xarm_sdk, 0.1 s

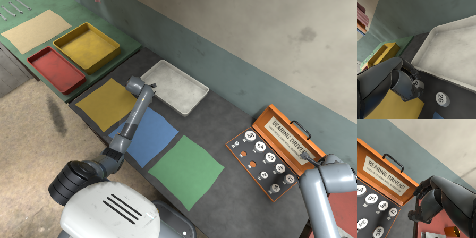R 573 -394 233, 0 0 -100, 92 -39 1, 43, tips 16 17 123, 26 76 125, 6 76 124, -13 40 67. L 598 478 39, 1 0 -100, -64 -77 -1, 22, tips 17 -27 123, 25 -65 124, 6 -67 125, -13 -41 58. Base. Camera 133 -75 977, 40 26 -88, 54 -84 0
right.set_servo_cartesian([572.8, -393.7, 232.7, 179.7, 0.2, 66.9])
right.set_gripper_position(382)
right.move_thumb(16.3, 16.7, 123.3)
right.move_index(26.2, 76.3, 124.6)
right.move_middle(5.6, 76.2, 124.4)
right.move_ring(-13.1, 40.1, 66.6)
left.set_servo_cartesian([598.1, 477.9, 39.2, -179.6, -0.7, -39.7])
left.set_gripper_position(195)
left.move_thumb(16.9, -27.5, 123.3)
left.move_index(25.1, -64.6, 124.1)
left.move_middle(5.6, -67.4, 124.7)
left.move_ring(-13.4, -41.5, 57.5)
base.move(0.0, 0.0, 0.0)

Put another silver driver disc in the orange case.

right.set_servo_cartesian([572.6, -393.8, 232.7, 179.7, 0.2, 66.9])
right.set_gripper_position(387)
right.move_thumb(16.4, 16.6, 123.3)
right.move_index(25.8, 76.2, 124.6)
right.move_ring(-13.2, 40.2, 66.4)
left.set_servo_cartesian([597.7, 470.6, 66.1, -179.6, -0.7, -40.7])
left.set_gripper_position(61)
left.move_thumb(17.1, -37.6, 120.8)
left.move_index(25.1, -60.7, 123.4)
left.move_middle(5.6, -60.1, 122.3)
left.move_ring(-13.2, -41.4, 57.5)
base.move(0.1, 0.0, 0.0)
